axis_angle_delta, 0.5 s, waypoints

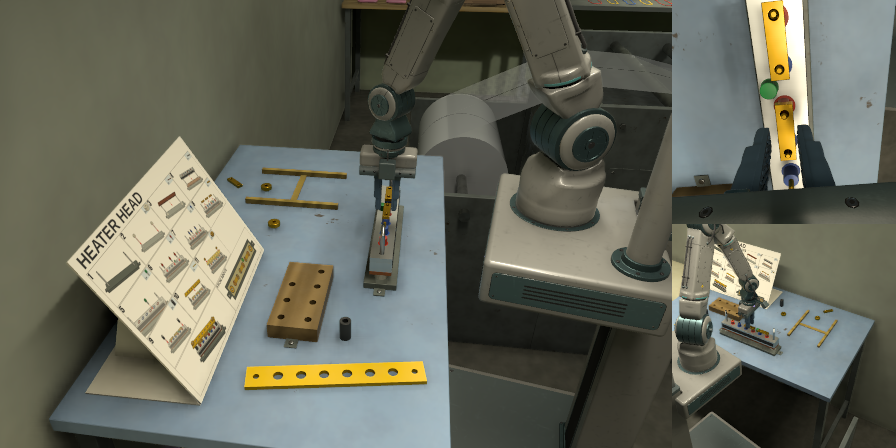R 386 28 107, 0 1 -100, -99 -17 0, 22. Base. Camera 162 1023 702, 27 -80 -54, -95 -32 -1

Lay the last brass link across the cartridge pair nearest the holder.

position: 8.4 -3.1 1.8; rotation: -0.38 -0.13 0.92 10.7
